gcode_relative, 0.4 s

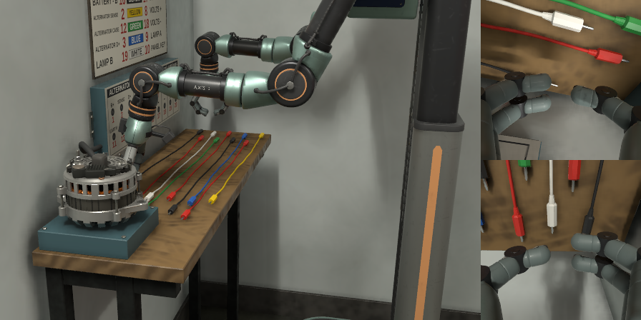R 549 -364 68, 0 -13 -99, 100 7 0, 19, tips 0 -18 130, 12 17 131, -12 17 131. L 584 252 58, 26 1 -97, -19 98 -4, 18, tips 0 18 129, 12 -17 130, -12 -17 130. Base. Camera 60 1459 501, 20 -93 -30, -98 -21 1

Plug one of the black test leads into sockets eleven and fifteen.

T1 G91 G1 X29.7 Y-8.4 Z-7.4 A-0.9 B-0.9 C-5.1 S18.4
T2 G91 G1 X18.1 Y-12.0 Z-4.9 A2.3 B-1.3 C-12.3 S17.8
